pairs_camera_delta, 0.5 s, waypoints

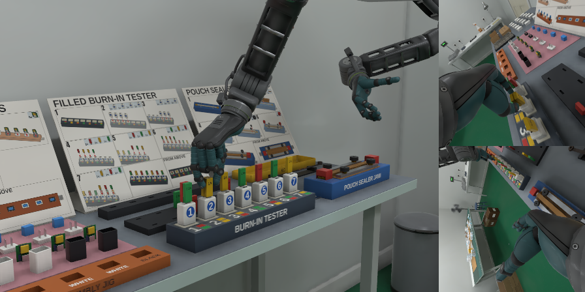R 452 -139 1481, 58 13 -81, -59 75 -30, 96, tips 15 -12 123, 21 106 124, 4 106 125, -13 107 122. L -21 70 1110, -1 99 16, 70 -11 70, 11, tips 14 -30 124, 15 -66 125, 7 -45 63, -10 -43 56. Base. Camera 391, 0 -98 -18

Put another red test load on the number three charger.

R: position x=+0 y=+0 z=+0 thumb thumb_x=+0 thumb_y=+0 thumb_z=+0 index index_x=+0 index_y=+0 index_z=+0 middle middle_x=+0 middle_y=+0 middle_z=+0 ring ring_x=+0 ring_y=+0 ring_z=+0 | L: position x=-1 y=-20 z=+0 grip=+4 thumb thumb_x=+0 thumb_y=+4 thumb_z=+0 index index_x=+0 index_y=+0 index_z=+0 middle middle_x=+0 middle_y=+1 middle_z=+7 ring ring_x=+0 ring_y=+2 ring_z=+9 | base forward=+0 left=+0 turn_left=+0.0
